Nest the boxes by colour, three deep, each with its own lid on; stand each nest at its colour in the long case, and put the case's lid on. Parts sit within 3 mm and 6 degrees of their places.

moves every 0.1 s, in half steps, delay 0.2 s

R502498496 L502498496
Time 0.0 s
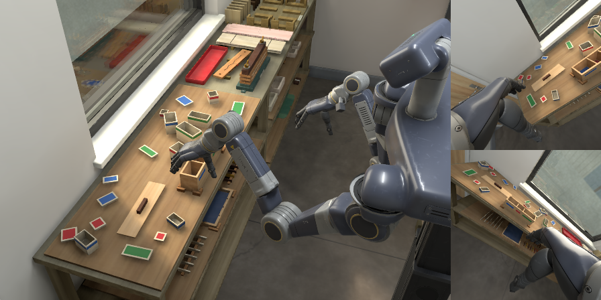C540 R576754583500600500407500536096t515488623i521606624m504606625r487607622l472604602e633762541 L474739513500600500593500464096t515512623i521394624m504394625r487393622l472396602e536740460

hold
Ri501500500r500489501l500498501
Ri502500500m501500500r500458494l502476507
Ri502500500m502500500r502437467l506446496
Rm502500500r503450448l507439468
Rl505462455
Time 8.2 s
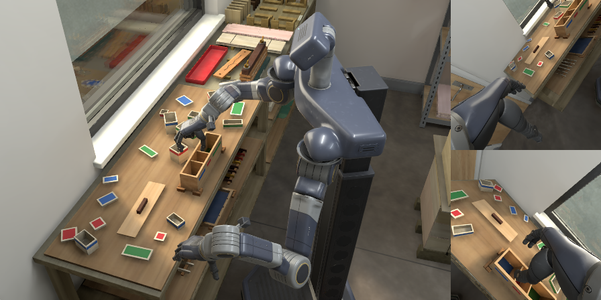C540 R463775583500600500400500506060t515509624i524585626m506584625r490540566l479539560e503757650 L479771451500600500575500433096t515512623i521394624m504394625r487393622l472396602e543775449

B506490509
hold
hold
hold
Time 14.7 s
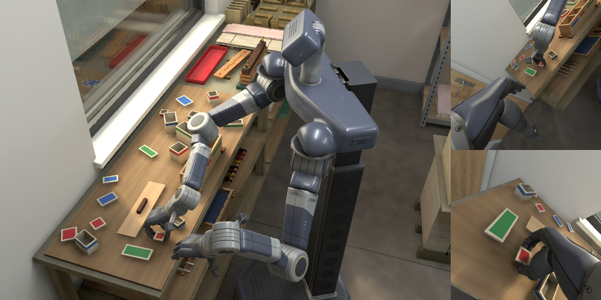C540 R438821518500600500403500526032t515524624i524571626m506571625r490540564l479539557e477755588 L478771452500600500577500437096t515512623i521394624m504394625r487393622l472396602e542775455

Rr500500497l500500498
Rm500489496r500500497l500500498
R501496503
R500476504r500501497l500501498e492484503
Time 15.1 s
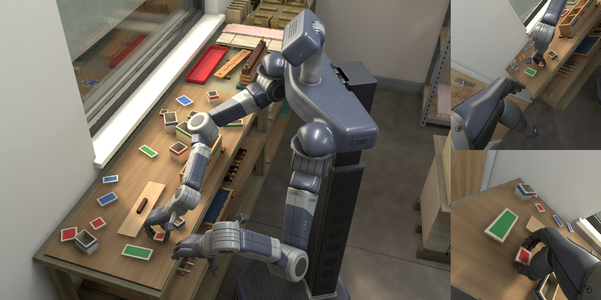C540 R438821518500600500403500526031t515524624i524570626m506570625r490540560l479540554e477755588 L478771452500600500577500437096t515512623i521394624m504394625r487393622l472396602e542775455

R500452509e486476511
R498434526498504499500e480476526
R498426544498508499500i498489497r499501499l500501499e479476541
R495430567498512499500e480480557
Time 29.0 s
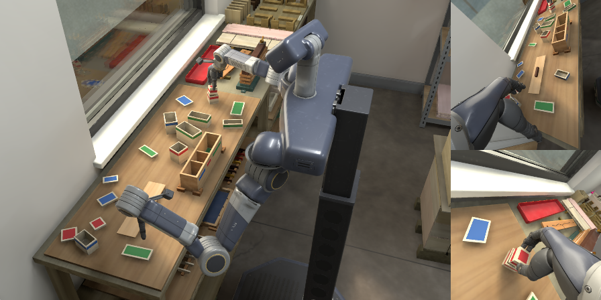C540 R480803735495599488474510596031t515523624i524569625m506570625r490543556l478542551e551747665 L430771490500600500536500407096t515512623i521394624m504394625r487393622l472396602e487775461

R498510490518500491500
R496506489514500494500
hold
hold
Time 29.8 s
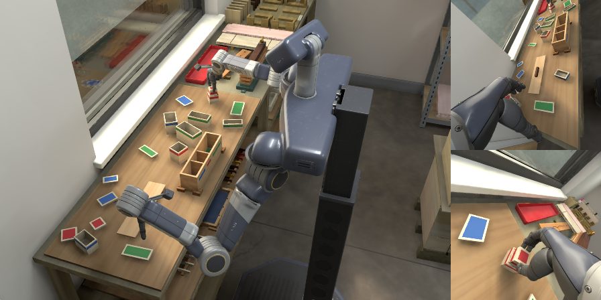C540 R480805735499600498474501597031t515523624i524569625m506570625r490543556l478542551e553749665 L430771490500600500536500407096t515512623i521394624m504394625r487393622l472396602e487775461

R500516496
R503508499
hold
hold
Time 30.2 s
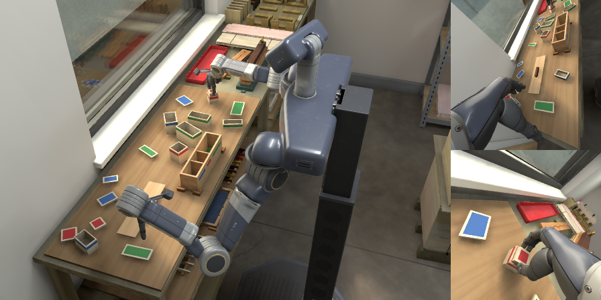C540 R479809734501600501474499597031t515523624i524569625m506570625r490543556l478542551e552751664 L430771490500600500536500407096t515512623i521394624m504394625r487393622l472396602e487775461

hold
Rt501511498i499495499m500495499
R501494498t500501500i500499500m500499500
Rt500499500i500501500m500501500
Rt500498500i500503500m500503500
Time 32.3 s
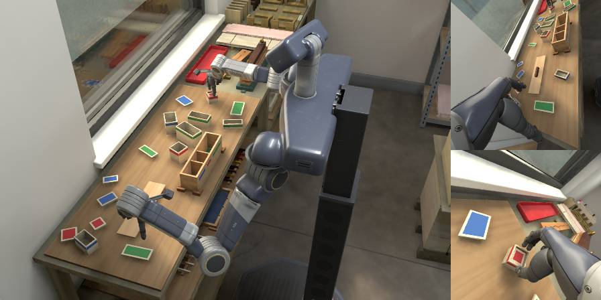C540 R479809734501600501474499597043t515517625i523576625m507576625r490540566l478539560e552751664 L430771490500600500536500407096t515512623i523394624m506394625r490460570l478461564e487775461

R501428489500496500500e513468513 L451498540500490500500t500489500i501504500m500512500e479470485
R503412481500492500500e521466513 L440500553500486500500t500495500i500503500m500505500e467470499
R505406467500488500500e529470513 L432500560502486501500t500496501i500501500m500501500e459474520
R507408454498482499500e536472509 L428500562502486501500t500488501i499507500m500504500r500499498l501500498
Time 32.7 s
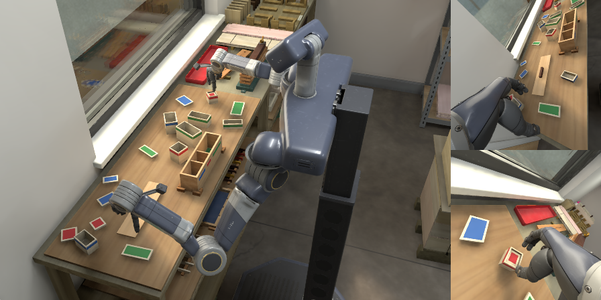C540 R479799733501600501473499596043t515517625i523576625m507576625r490541566l478539560e555746666 L423771496500600500540499408077t515500624i524409626m506407625r490460566l478461560e484771459

R509418437498476499500e542480505 L427500564501484503500t500497500i499500500m500501500r500499500l501500500
R510432427498470499500e547488501 L427502564499484502500t500492500i500502500m500505500r500500499l501500499
R511450425497464501500e546494498 L427508564499486502500t500505499i501498500m500499500r500500501l500500501
R511468429497462501500e542500496 L428518562501486503500e463480555
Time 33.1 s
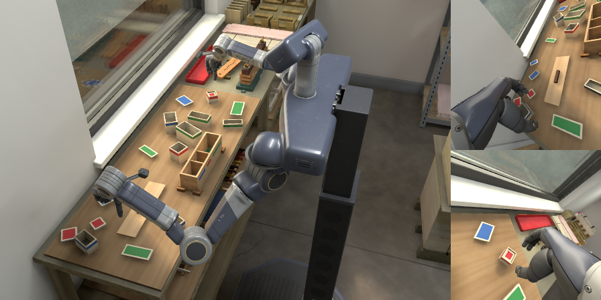C540 R481780723501600501461499592043t515517625i523576625m507576625r490541566l478539560e563741668 L407771509501600500550500414064t515491625i523413626m506411625r490459565l479460559e474766464

R509480433500462500500 L433536558501488503500
R509488433500462500500 L439552554501490503500
R508492435497464501500 L448568546501492503500
R507494437497464501500 L460580536501494503500
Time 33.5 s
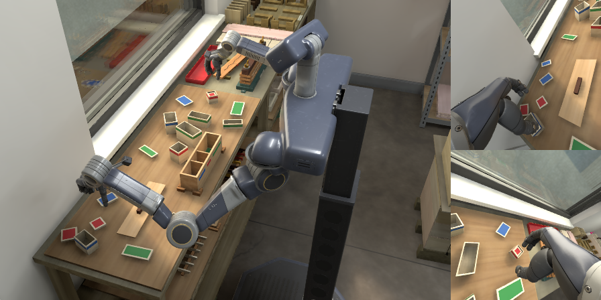C540 R483772708501600502437499578043t515517625i523576625m507576625r490541566l478539560e573741667 L391775523501600500559499419069t515495624i524411626m506411625r490459566l479460560e466760475

R509496437498462499500e521508493 L471590526500496500500
R510498436498462499500e521506493 L479594519500498500500
R510498436498464499500e517510493 L487590512501498503500
R509500437500464500500e515512492 L493584505501498503500
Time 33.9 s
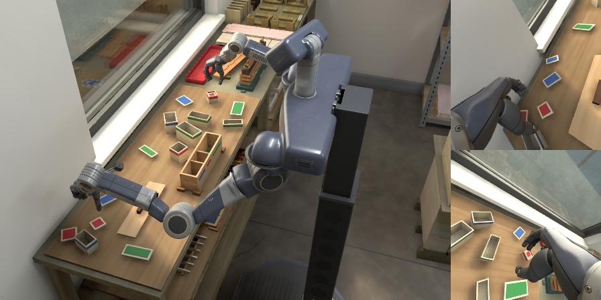C540 R484771694500600501418500557043t515517625i523576625m507576625r490541566l478539560e580744665 L381792532501600500563499422070t515495624i524411626m506410625r490459566l479460560e464761483

R507498437500464500500e513510493 L499568502
R509498437498464499500e510510494 L500546500
R509500437498464499500e507510495 L503528499
R509500437497464501500e504510496 L503512499
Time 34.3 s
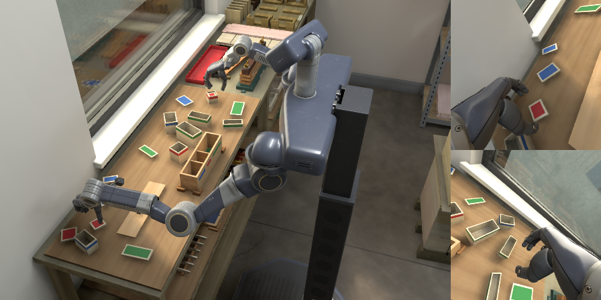C540 R486771680500600501405500531043t515517625i523576625m507576625r490541566l478539560e584746663 L379810534500600500564500423070t515495624i524411626m506410625r490459566l479460560e466765487

R507498441497466501500 L503504499
R507498445500468500500 L501502498
R506498456500474500500
R505498471498482499500
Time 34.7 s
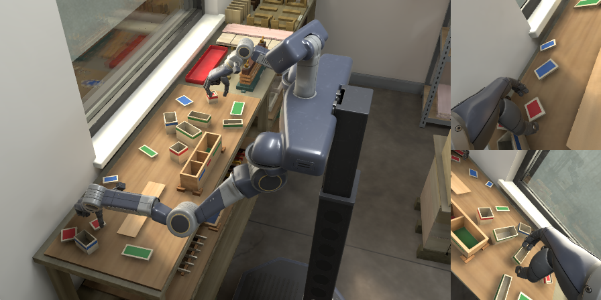C540 R488771667500600500400500504043t515517625i523576625m507576625r490541566l478539560e586748662 L379815534500600500564500423070t515495624i524411626m506410625r490459566l479460560e466766488

R504498484
R501500494500498500500
hold
R503498499
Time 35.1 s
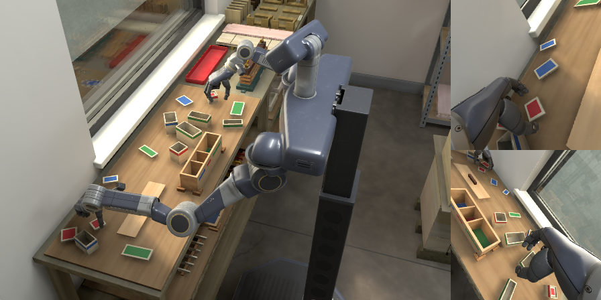C540 R489771660500600500401500490043t515517625i523576625m507576625r490541566l478539560e586749661 L378815534500600500563500423070t515495624i524411626m506410625r490459566l479460560e466766488

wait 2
L504498497
hold
L502500496
hold
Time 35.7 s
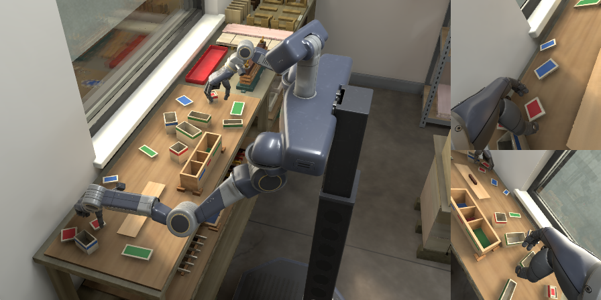C540 R489771660500600500401500490043t515517625i523576625m507576625r490541566l478539560e586749661 L378815534500600500563500423070t515495624i524411626m506410625r490459566l479460560e466766488

hold
hold
L503512499t500496500m500501500
L503524499t500492500i499502500m500503500r500500499l500500499
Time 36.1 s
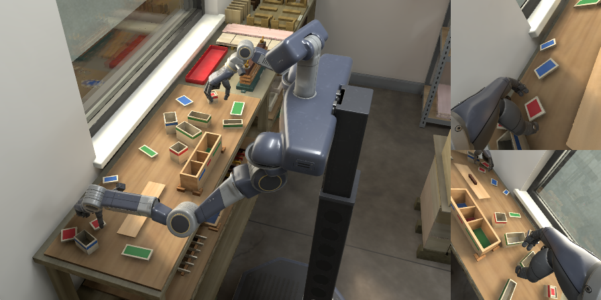C540 R489771660500600500401500490043t515517625i523576625m507576625r490541566l478539560e586749661 L378815533500600500563500423070t515495624i524411626m506410625r490459566l479460560e466766488

L503528499t500497500i499500500m500501500r500501500l500501500
L502524496t500502500i500501500m500501500
L502516496r500500501
L503510499
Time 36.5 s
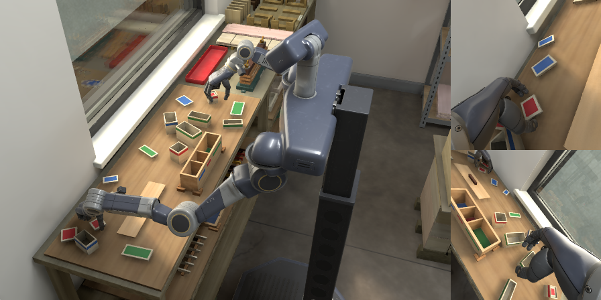C540 R489771660500600500401500490043t515517625i523576625m507576625r490541566l478539560e586749661 L378820534500600500563500423063t515490624i523412626m506412625r490460566l479461559e467767489

hold
hold
L503498499t500495500i500503500m500504500
L503496499t500487500i500511500m500512500
hold
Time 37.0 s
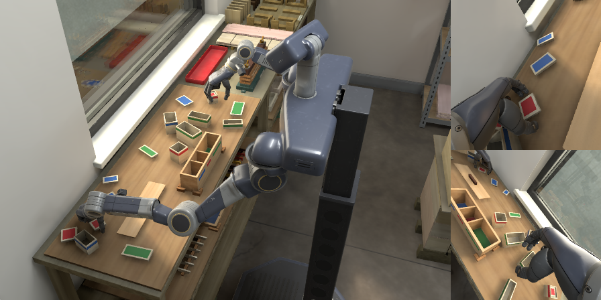C540 R489771660500600500401500490043t515517625i523576625m507576625r490541566l478539560e586749661 L378822533500600500564500423066t515494624i524412626m506413625r490460566l479461560e467767489

Lt500489500i500511500m500511500
Lt500499500i500501500m500501500r500500499
Lt500491499i499503499m500504499r500500498l500499498
Lt501482496i499506498m500507497r500500497l501500497
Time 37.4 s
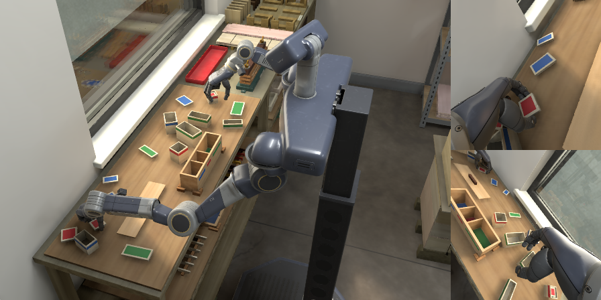C540 R489771660500600500401500490043t515517625i523576625m507576625r490541566l478539560e586749661 L379822534500600500564500423044t515482624i524423626m506424625r490460566l479461560e467767489

Lt501480495i499509498m500509497r500500497l501499497
Lt502479495i499511498m500512497r500500497l501499497
Lr500500497
Lt501480496r500500497l500500498
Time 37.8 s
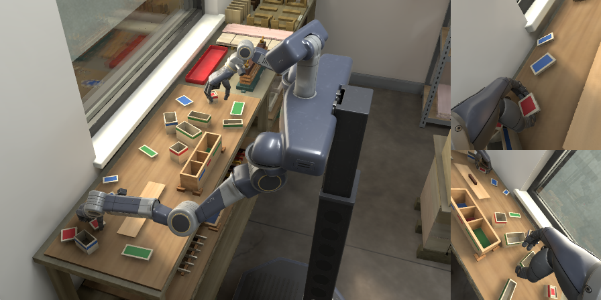C540 R489771660500600500401500490043t515517625i523576625m507576625r490541566l478539560e586749661 L378822534500600500563500423041t515480624i523424625m506424625r490460563l479461557e467767489

Lr500500497l500500498
L502494496
L502476496r500499497l500499498
L502452496
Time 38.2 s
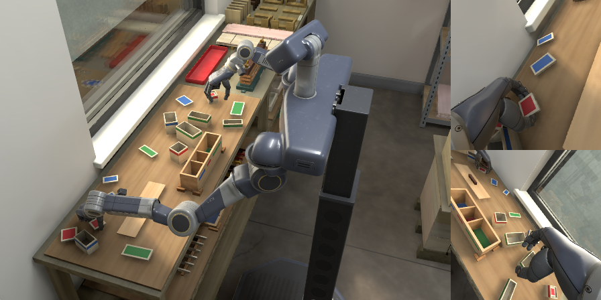C540 R489771660500600500401500490043t515517625i523576625m507576625r490541566l478539560e586749661 L378822534500600500563500423041t515481624i523424625m506425625r491460560l479460554e467767489

L503426499
L504406502r499499499l500499499
L505396507e482468487
L506392510
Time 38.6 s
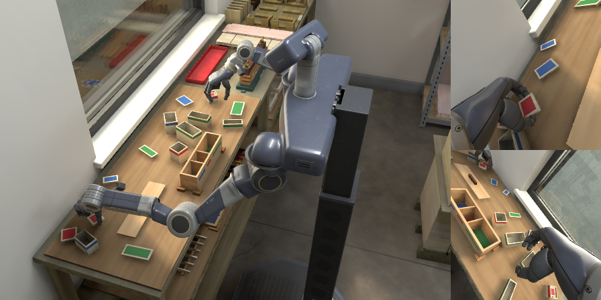C540 R489771660500600500401500490043t515517625i523576625m507576625r490541566l478539560e586749661 L378812533500600500564500423041t515481624i523424625m506425625r491459557l479459552e466766487

L510392516i500510499r500499499l500500499
L514396525
L523408543500498500500
L532426561500496500500
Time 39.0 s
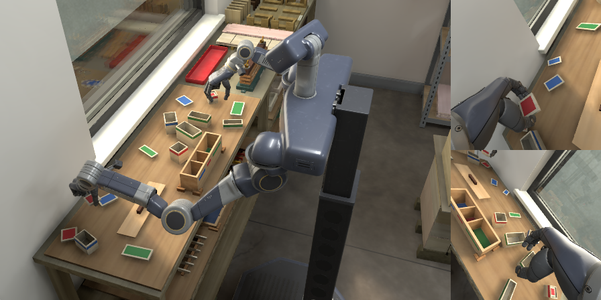C540 R489771660500600500401500490043t515517625i523576625m507576625r490541566l478539560e586749661 L380786537500600500564500423041t515481624i524425625m506425625r490458556l478458551e461757486

L538460575501496498500
L539486578500496500500
L533500564500496500500e499502524
L522500545
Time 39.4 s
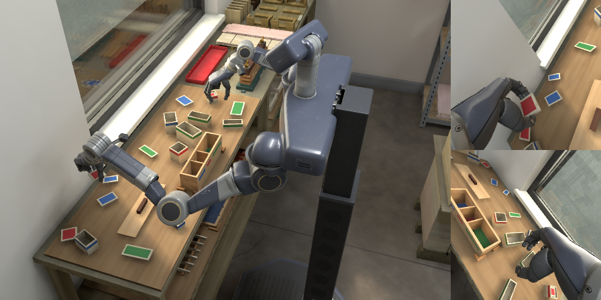C540 R489771660500600500401500490043t515517625i523576625m507576625r490541566l478539560e586749661 L386773549500600500565500424041t515481624i524425625m506425625r490458556l478458551e460755490

L512498520
hold
L502500496
hold
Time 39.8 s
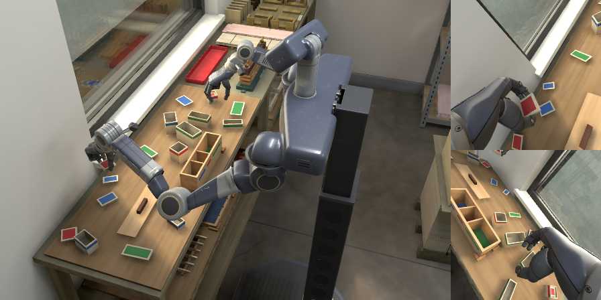C540 R489771660500600500401500490043t515517625i523576625m507576625r490541566l478539560e586749661 L391773560500600500567500426041t515481624i524425625m506425625r490458556l478458551e460755494

hold
hold
B501497497
B502490490
B505480479
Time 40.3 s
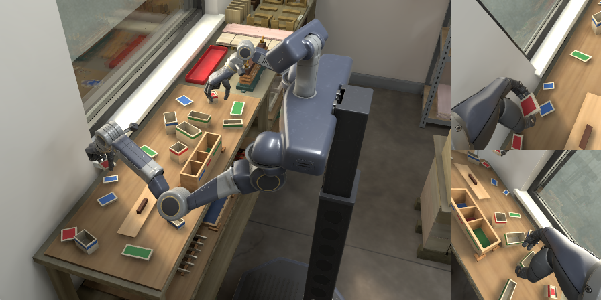C540 R489771660500600500401500490043t515517625i523576625m507576625r490541566l478539560e586749661 L391773560500600500567500425041t515481624i524425625m506425625r490458556l478458551e460755494

B507469468
B509459458
B510451450
B511446444
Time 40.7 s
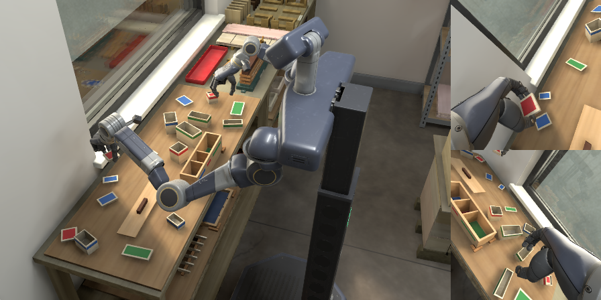C540 R499770675501600501400501498043t515517625i523576625m507576625r490541566l478539560e599749672 L394773583500600501561501421041t515481624i524425625m506425625r490458556l478458551e458755517

B512442440
L504496496500498500500 B512440438
B512441438
L503498499 B511443440
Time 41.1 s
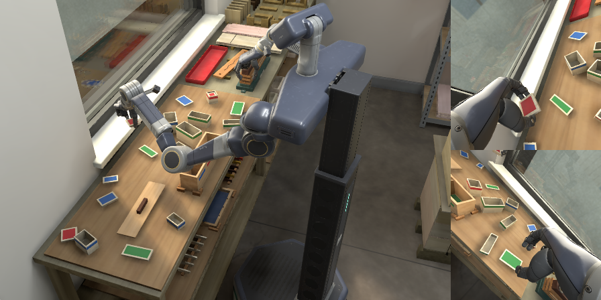C540 R524771706500600500401500513043t515517625i523576625m507576625r490541566l478539560e619749685 L406773631500600500548500412041t515481624i524425625m506425625r490458556l478458551e459755551

L502498496 B510447445
B509453451
B509461459
B507470468
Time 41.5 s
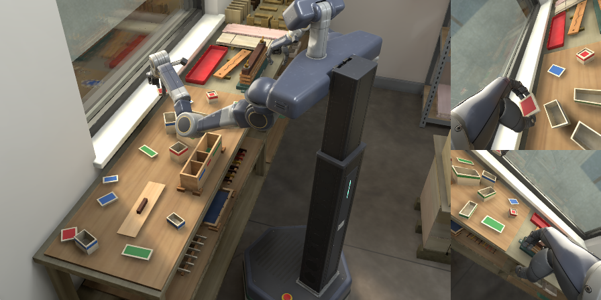C540 R561771736500600500405500531043t515517625i523576625m507576625r490541566l478539560e650749698 L431773684500600500532500405041t515481624i524425625m506425625r490458556l478458551e467755596

B505480479
B502490490
hold
hold
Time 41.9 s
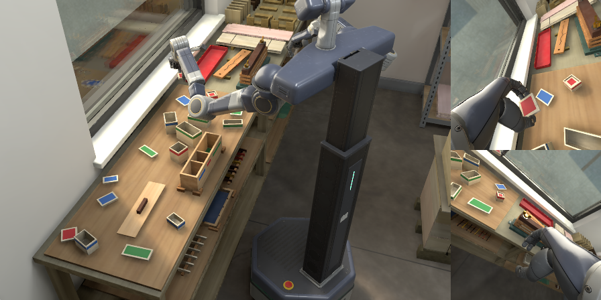C540 R583771750500600500409500541043t515517625i523576625m507576625r490541566l478539560e668749702 L449773711500600500522500402041t515481624i524425625m506425625r490458556l478458551e475755619

hold
hold
hold
hold
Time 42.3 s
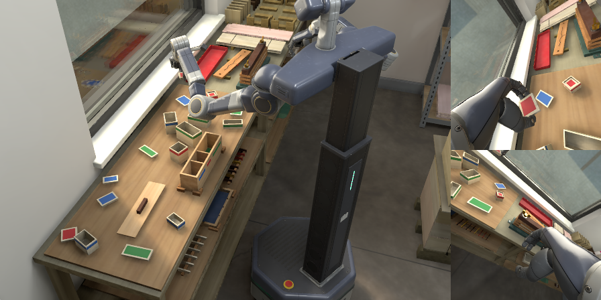C540 R583770749500600500409500541043t515517625i523576625m507576625r490541566l478539560e668749703 L448773711500600500522500402041t515481624i524425625m506425625r490458556l478458551e476755620

hold
hold
L516498508499498497500
L535498524497498496500
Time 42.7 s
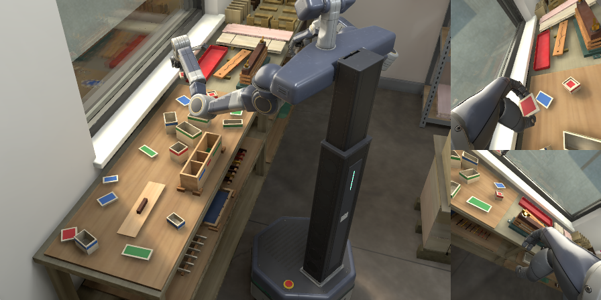C540 R584771750500600500409500541043t515517625i523576625m507576625r490541566l478539560e668749703 L449773712500600500521500402041t515481624i524425625m506425625r490458556l478458551e476755620

L553500538496498496500
L566502547495496493500
L573506550494494490500
L571514549494494490500
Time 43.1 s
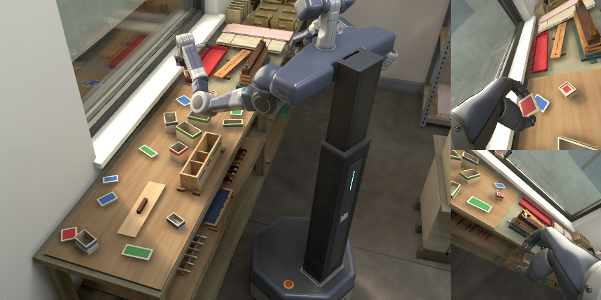C540 R584771750500600500409500541043t515517625i523576625m507576625r490541566l478539560e668749703 L456773717503600498523497403041t515481624i524425625m506425625r490458556l478458551e478754625

L563536543496496494500
L552560535497498496500
L537578525497498496500
L525586517e521524504
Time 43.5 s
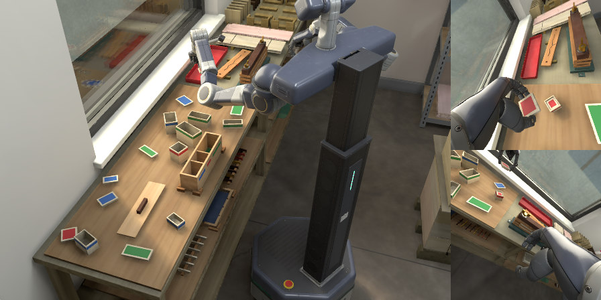C540 R584771750500600500409500541043t515517625i523576625m507576625r490541566l478539560e668749703 L472777729509599494526491404041t515481624i524425625m506425625r490458556l478458551e485752635

L514586507501500498500
L508578502
L504562500
L501542498
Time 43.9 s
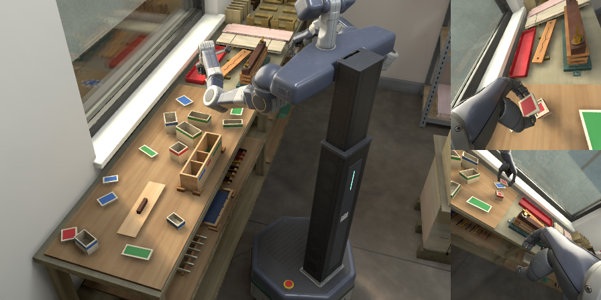C540 R584771750500600500409500541043t515517625i523576625m507576625r490541566l478539560e668749703 L478796733511599492527489404041t515481624i524425625m506425625r490458556l478458551e490758636

L502524496
L500514496
hold
L499500497
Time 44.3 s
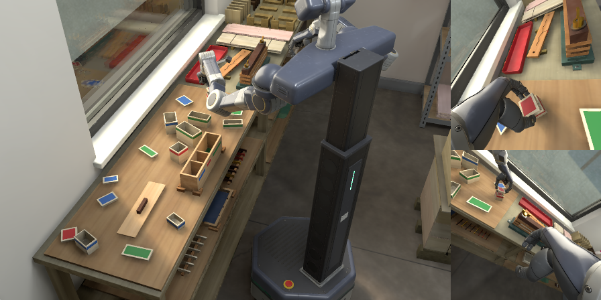C540 R584771750500600500409500541043t515517625i523576625m507576625r490541566l478539560e668749703 L478807733511599492527489404041t515481624i524425625m506425625r490458556l478458551e492762635

hold
hold
L501502498500498500500
L502506501
L503508499500498500500
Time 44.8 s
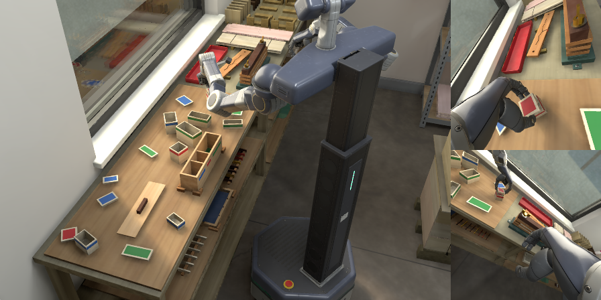C540 R584771750500600500409500541043t515517625i523576625m507576625r490541566l478539560e668749703 L478807734511599492527490404041t515481624i524425625m506425625r490458556l478458551e492762635

L499506497
L496504498t502479495r500499500
L494504499
L496504498505500507500
